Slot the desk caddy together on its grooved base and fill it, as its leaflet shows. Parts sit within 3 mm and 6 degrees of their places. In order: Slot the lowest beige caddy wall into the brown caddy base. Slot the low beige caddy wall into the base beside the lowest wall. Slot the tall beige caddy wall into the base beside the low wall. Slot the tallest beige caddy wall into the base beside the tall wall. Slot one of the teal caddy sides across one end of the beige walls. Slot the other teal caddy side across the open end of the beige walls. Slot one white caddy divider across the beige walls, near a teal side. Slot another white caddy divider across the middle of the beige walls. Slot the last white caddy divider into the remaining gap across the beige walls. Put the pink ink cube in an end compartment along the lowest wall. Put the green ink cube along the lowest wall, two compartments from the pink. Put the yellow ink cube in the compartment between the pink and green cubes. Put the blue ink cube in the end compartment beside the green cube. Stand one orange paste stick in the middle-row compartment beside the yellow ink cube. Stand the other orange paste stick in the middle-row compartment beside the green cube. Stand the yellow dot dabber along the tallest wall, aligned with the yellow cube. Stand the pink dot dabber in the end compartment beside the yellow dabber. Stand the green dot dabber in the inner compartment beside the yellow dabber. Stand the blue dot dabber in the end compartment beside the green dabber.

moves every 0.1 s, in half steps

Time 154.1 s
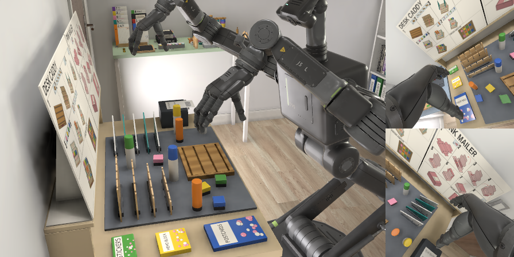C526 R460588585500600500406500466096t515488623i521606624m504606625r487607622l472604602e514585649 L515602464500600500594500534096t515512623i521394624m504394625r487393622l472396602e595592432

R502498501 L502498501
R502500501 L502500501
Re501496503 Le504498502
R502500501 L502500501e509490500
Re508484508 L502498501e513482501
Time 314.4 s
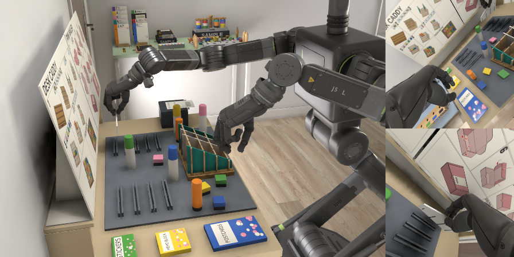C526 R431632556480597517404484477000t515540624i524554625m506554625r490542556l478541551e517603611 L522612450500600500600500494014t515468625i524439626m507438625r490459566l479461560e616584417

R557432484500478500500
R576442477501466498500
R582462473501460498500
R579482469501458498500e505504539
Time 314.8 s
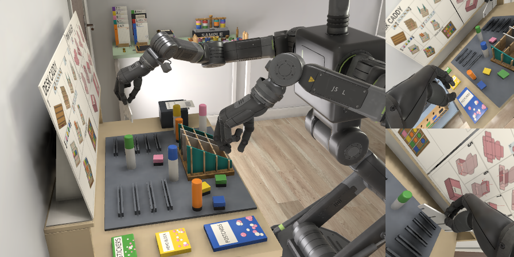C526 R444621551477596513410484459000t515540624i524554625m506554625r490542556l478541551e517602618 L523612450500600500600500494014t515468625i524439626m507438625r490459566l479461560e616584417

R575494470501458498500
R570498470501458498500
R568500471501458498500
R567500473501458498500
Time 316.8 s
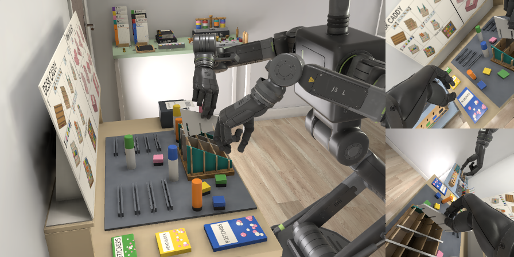C526 R508622519481597486520489403000t515540624i524554625m506554625r490542556l478541551e519609619 L523612450500600500600500494014t515468625i524439626m507438625r490459566l479461560e616584417

R509520500498496499500
R503520503t500515495l500501500
R501510503
R501502503500500500500
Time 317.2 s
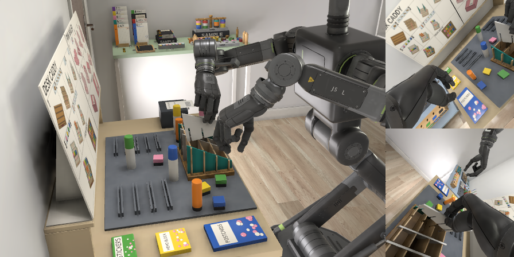C526 R509625519482597485522489403000t514540624i524554625m506554625r490543556l478542551e520611620 L522612450500600500600500494014t515468625i524439626m507438625r490459566l479461560e616584417

hold
hold
R504496502499500508500
R504494502497502516500
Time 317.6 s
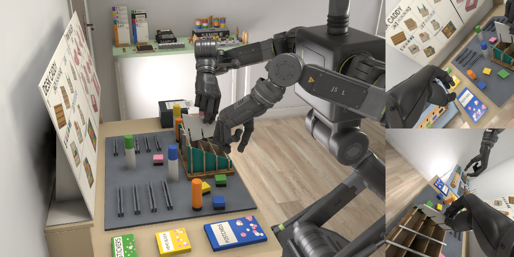C526 R509625519479597484522489403000t514540624i524554625m506554625r490543556l478542551e520611620 L522612450500600500600500494014t515468625i524439626m507438625r490459566l479461560e616584417

R505494502495502522500
R505496502496502520500
R505498502498500514500
R504498502499500506500
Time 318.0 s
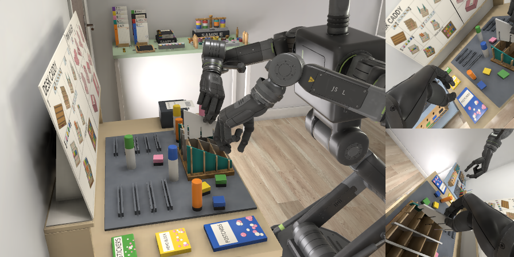C526 R509625519468593483522490403000t514540624i524554625m506554625r490543556l478542551e520611621 L523612450500600500600500494014t515468625i524439626m507438625r490459566l479461560e616584417

hold
R501498503
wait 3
R501500503500502500500
R501502503
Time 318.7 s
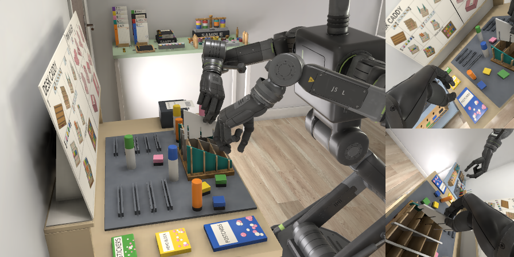C526 R509625519468593483522490403000t514540624i524554625m506554625r490543556l478542551e520611622 L522612450500600500600500494014t515468625i524439626m507438625r490459566l479461560e616584417

R501506503
R501510503
R501514503
R503520503
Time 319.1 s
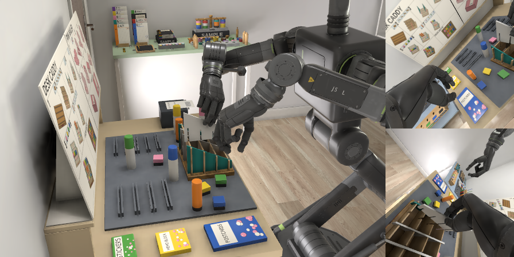C526 R509628519468593483521490403000t514540624i524554625m506554625r490543556l478542551e520613622 L522612450500600500600500494014t515468625i524439626m507438625r490459566l479461560e616584417

R503524503
R501528503
R501530503499500502500
R501530503
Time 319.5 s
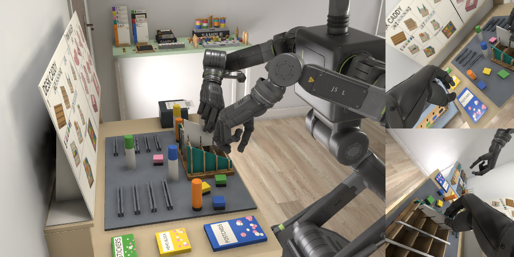C526 R509634519467593483522490403000t514540624i524554625m506554625r490543556l478542551e522616623 L522612450500600500600500494014t515468625i524439626m507438625r490459566l479461560e616584417

R503526503
R501520503
R501518503
R502516501
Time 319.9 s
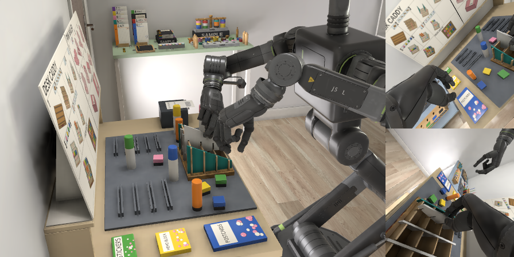C526 R509638519467593483522490403000t514540624i524554625m506554625r490543556l478542551e523619624 L522612450500600500600500494014t515468625i524439626m507438625r490459566l479461560e616584417

R502512501
R502506501
hold
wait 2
R501502503
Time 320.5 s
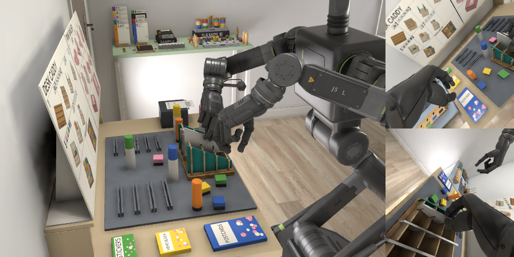C526 R509640519467593483522490403000t514540624i524554625m506554625r490543556l478542551e523620624 L522612450500600500600500494014t515468625i524439626m507438625r490459566l479461560e616584417

R501506503
R501512503
R501516503
R501518503
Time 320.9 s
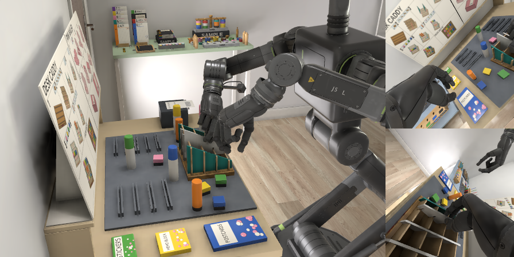C526 R509642519467593483522490403000t514540624i524554625m506554625r490543556l478542551e524621624 L522612450500600500600500494014t515468625i524439626m507438625r490459566l479461560e616584417

R501518503
R501518503
R501518503
R501518503
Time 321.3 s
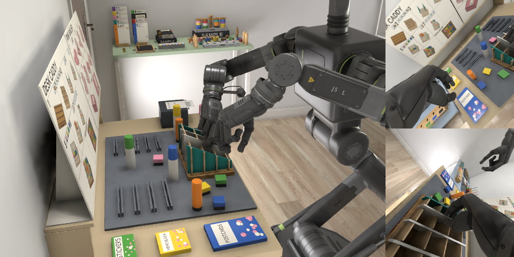C526 R509646519467593483521490403000t514540624i524554625m506554625r490543556l478542551e525623625 L522612450500600500600500494014t515468625i524439626m507438625r490459566l479461560e616584417

R504518502
R504516502
R502512501
R501506503
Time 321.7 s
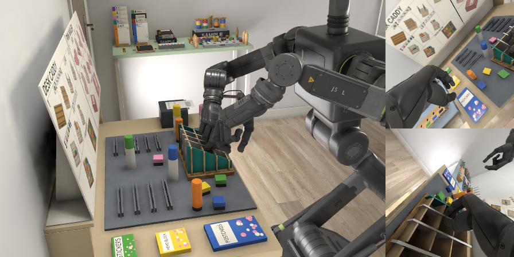C526 R509650519467593483522490403000t514540624i524554625m506554625r490543556l478542551e526625625 L522612450500600500600500494014t515468625i524439626m507438625r490459566l479461560e616584417

R501502503
hold
hold
R501496503t500508498i499496499m500495498
Rt501500500i500499500m500499500
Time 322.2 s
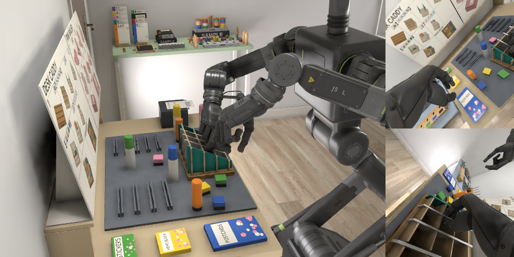C526 R509650519467593483522490403000t514539625i524554626m506554626r490543556l478542551e526625625 L522612450500600500600500494014t515468625i524439626m507438625r490459566l479461560e616584417

Rt500499500i500501500m500501500
R502496501t500499500i500502500m500502500
Rt500498499i500502499m500502499
Rt500498500i500503500m500503500
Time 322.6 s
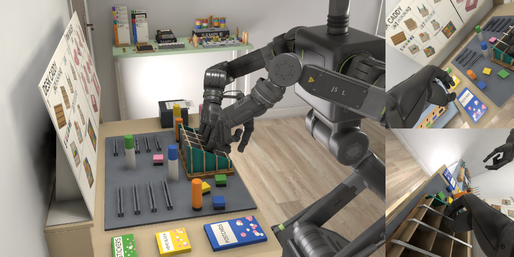C526 R509650519467593483521490403004t514537624i524556625m506557625r490543556l478542551e526625625 L522612450500600500600500494014t515468625i524439626m507438625r490459566l479461560e616584417

Rt500495500i500505500m500505500r500500503l501498502
Rr500499504l500499503
R501496503i500503500r500497504l501498505
R501484503t501499500r500498505l500499504
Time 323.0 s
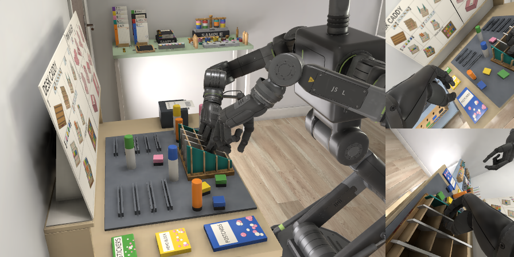C526 R509650519467593483522490403013t514533625i524561625m506561625r490540561l478540555e526625625 L522612450500600500600500494014t515468625i524439626m507438625r490459566l479461560e616584417

R501470503r500499505
R501456503r500501503l500500502
R501450503t500497500i500502500m500502500r500500502
R501452503t500492500i500508500m500508500r500500502l500500502
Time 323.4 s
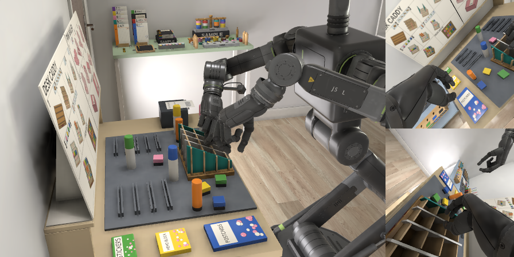C526 R509642519467593483522490403017t515531625i524563625m506563625r490540565l478540558e524621624 L522612450500600500600500494014t515468625i524439626m507438625r490459566l479461560e616584417

R499458502t500487500i500513500m500513500
R492462503t500487500i500513500m500512500l501500501e487472494
R480464506501502498500m500508500
R448468514505506493500i500503500l501499501
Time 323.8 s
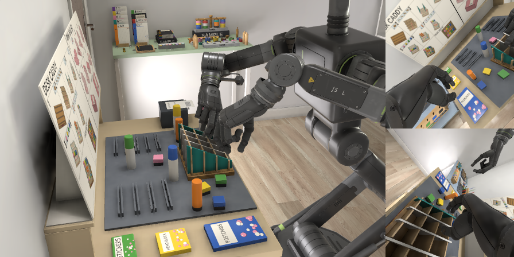C526 R506635519468593484521490403044t515518625i524577626m506576626r490540566l479540559e522616624 L522612450500600500600500494014t515468625i524439626m507438625r490459566l479461560e616584417

R417472520509508491500
R392480522510512487500
R385492523511514485500
R385506523509514484500
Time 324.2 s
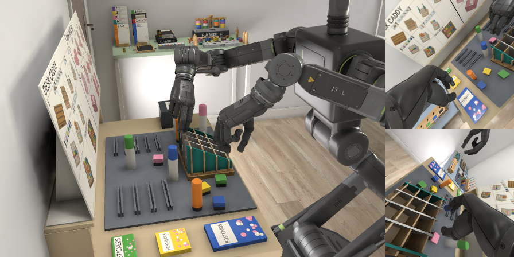C526 R485632524476597493512496401045t515517625i524577626m506577626r490540566l479539560e519610620 L522612450500600500600500494014t515468625i524439626m507438625r490459566l479461560e616584417

R389516523510514487500
R413536519509510491500
R442550514505508493500
R469550510
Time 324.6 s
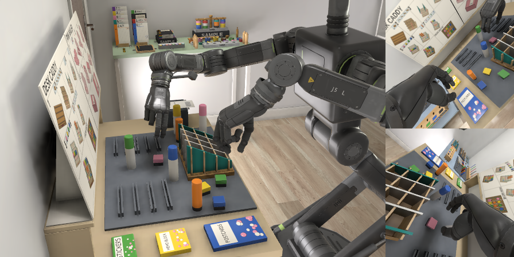C526 R470640527483599499505500400045t515517625i524577626m506577626r490540566l479539560e518609613 L522613450500600500600500494014t515468625i524439626m507438625r490459566l479461560e616584417

R489538506
R498536504
R501546503
R501552503
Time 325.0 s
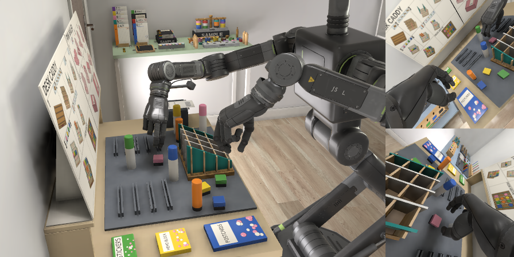C526 R469649528483598499505500400045t515517625i524577626m506577626r490540566l479539560e519613612 L523612450500600500600500494014t515468625i524439626m507438625r490459566l479461560e616584417

R502552501
R502542501e504514500
R501532503
R501516503
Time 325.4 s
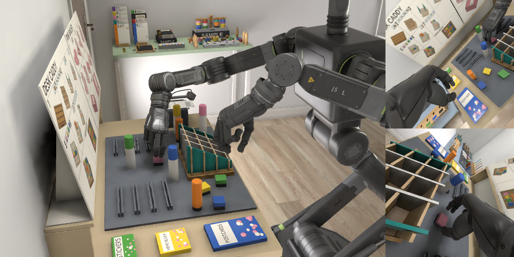C526 R469657528483598499505500400045t515517625i524577626m506577626r490540566l479539560e520616613 L522612450500600500600500494014t515468625i524439626m507438625r490459566l479461560e616584417

hold
hold
hold
R501508503
R500520504
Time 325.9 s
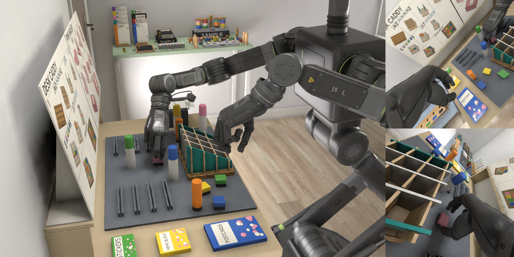C526 R469659528483598499505500400045t515517625i524577626m506577626r490540566l479539560e521617612 L522612450500600500600500494014t515468625i524439626m507438625r490459566l479461560e616584417

R500528504
R501524503t500504500i500497500m500497500
R502516501t500506500i500495500m500495500
R502508501t500506500i500495500m500495500
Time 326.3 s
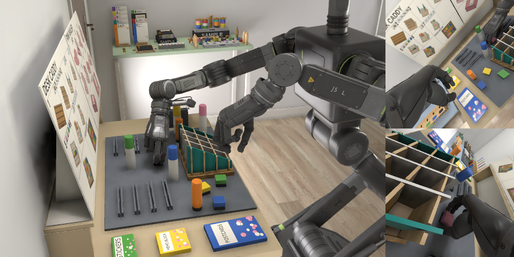C526 R469663528483598499505500400037t515521625i524573626m506573626r490540566l479539560e522620612 L522612450500600500600500494014t515468625i524439626m507438625r490459566l479461560e616584417

Rt500505500i500495500m500495500
R501500503t500504500i500494500m500495500
Rt500504500i500494500m500495500
Rt500501500i500499500m500499500
Rt501510497i499496498m500496498r500500498l500500499
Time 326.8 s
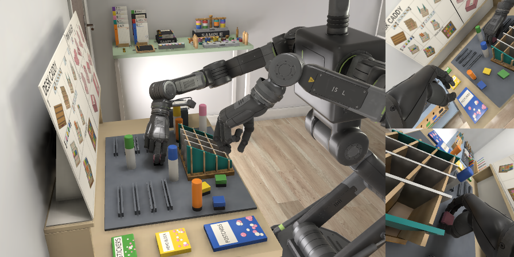C526 R469664528483598499505500400030t515524625i524569626m506569626r490540566l479539560e522620612 L523612450500600500600500494014t515468625i524439626m507438625r490459566l479461560e616584417

Rt502519495i499492498m500492497r500500497l500500497
Rt502524493i499489497m500489496r500500497l501500497
Rt502522493r500500497
Rt502522493i498488497m499488496r500500497l501501497
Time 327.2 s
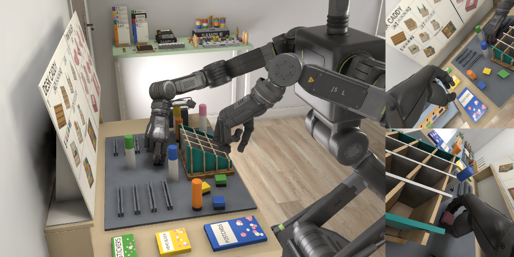C526 R469664528483598499505500400028t515526624i524569625m507569625r490540563l479539557e522620612 L522612450500600500600500494014t515468625i524439626m507438625r490459566l479461560e616584417

Rr500500497
Rr500500497l500500498
R502496501m500489496r500500497l500500498
R502494501
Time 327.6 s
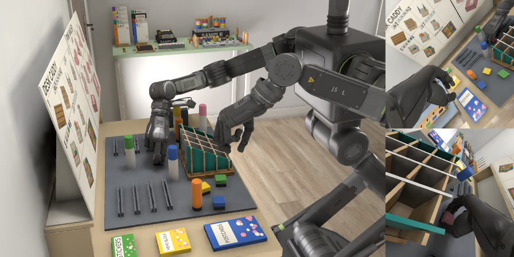C526 R469664528483598499505500400028t515526624i523568625m506568625r490540559l479539554e522620612 L522612450500600500600500494014t515468625i524439626m507438625r490459566l479461560e616584417

R502486501
R501474503r500501498l500501498
R501456503
R501438503
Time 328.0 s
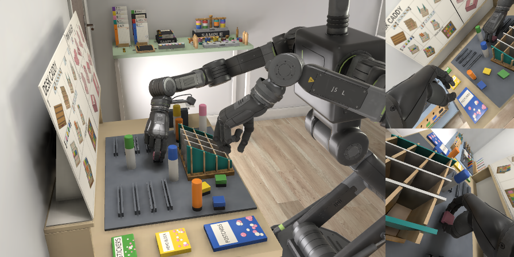C526 R469660528483598499505500400028t515526624i523568625m506569625r490540557l479540551e521618612 L522612450500600500600500494014t515468625i524439626m507438625r490459566l479461560e616584417

R501426503t501522493i499488497r499502499l500501499
R501426503
R501436503
R502456501
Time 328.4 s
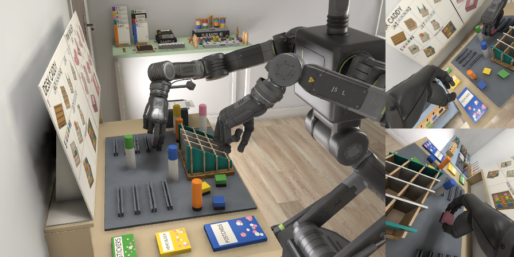C526 R469646528482598499505500400028t515526624i524568625m507569625r490542556l478541551e519612613 L522612450500600500600500494014t515468625i524439626m507438625r490459566l479461560e616584417

R504464502
R506454501
R518438499500498500500e491466500
R537428495500496500500
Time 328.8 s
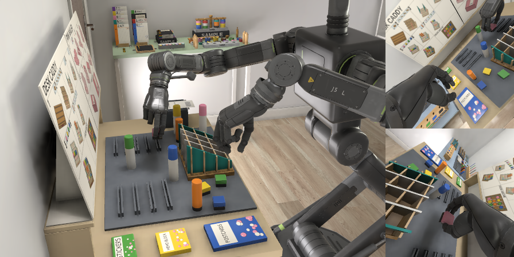C526 R470637527483598499505500400028t515526624i524568625m507569625r490542556l478541551e518608613 L522612450500600500600500494014t515468625i524439626m507438625r490459566l479461560e616584417

R564432489500494500500
R589450482500492500500
R603472480500492500500
R610488479501490498500
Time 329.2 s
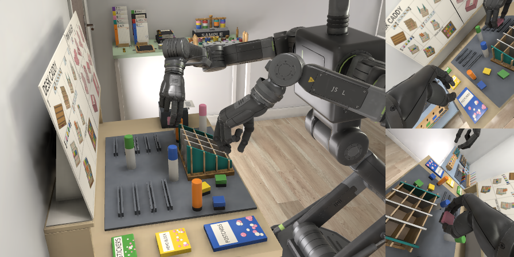C526 R485627524482598498510500401028t515526624i524568625m507569625r490542556l478541551e518605615 L523612450500600500600500494014t515468625i524439626m507438625r490459566l479461560e616584417

R612498479501490498500
R613500478500490500500e501506498
R610504479500490500500
R606512479500492500500
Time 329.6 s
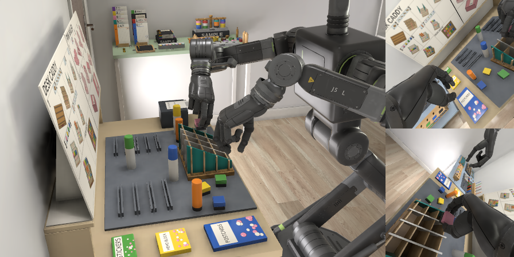C526 R507627519482598497517500401027t515526624i524568625m507569625r490542556l478541551e518607615 L522613450500600500600500494014t515468625i524439626m507438625r490459566l479461560e616584417

R589524482501494498500
R561534490
R532536497
R511530500498498499500
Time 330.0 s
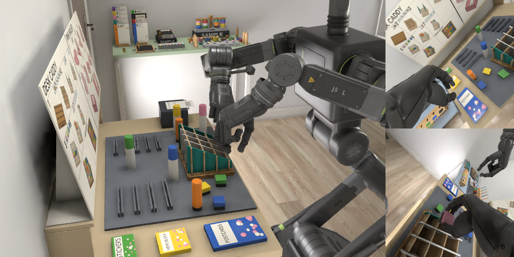C526 R520633516483598497519501402027t515526624i524568625m507569625r490542556l478541551e519611614 L523612450500600500600500494014t515468625i524439626m507438625r490459566l479461560e616584417

R504528502
R501536503
R502540501
R501536503
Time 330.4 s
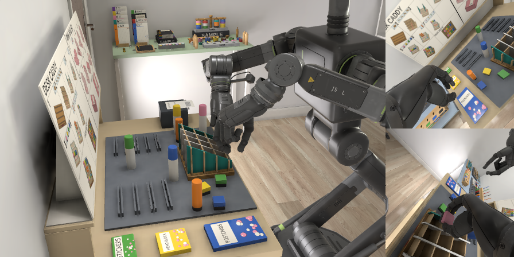C526 R520641516483599497520500402027t515526624i524568625m507569625r490542556l478541551e520615615 L522612450500600500600500494014t515468625i524439626m507438625r490459566l479461560e616584417

R501522503
R501510503t503522493r500501500
hold
hold
